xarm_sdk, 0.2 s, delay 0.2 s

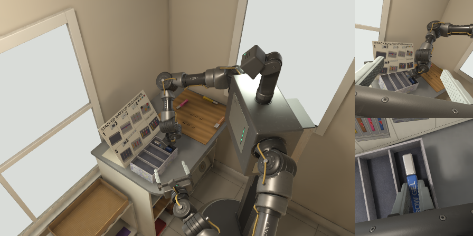R 446 -304 74, 33 -29 -90, -65 -76 0, 17. L 435 114 425, 18 -98 -7, -98 -19 8, 110. Base. Camera 479 778 1381, -8 -71 -70, -99 11 0
right.set_servo_cartesian([445.9, -304.0, 74.4, 179.8, -26.2, -40.8])
right.set_gripper_position(129)
left.set_servo_cartesian([435.1, 114.4, 425.4, 130.1, -83.7, -29.3])
left.set_gripper_position(850)
base.move(0.0, 0.0, 0.0)

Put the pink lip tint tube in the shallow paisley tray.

right.set_servo_cartesian([445.0, -303.7, 71.7, 179.8, -26.1, -40.8])
right.set_gripper_position(245)
left.set_servo_cartesian([434.8, 114.6, 425.5, 130.0, -83.8, -29.2])
base.move(0.0, -0.1, 0.0)
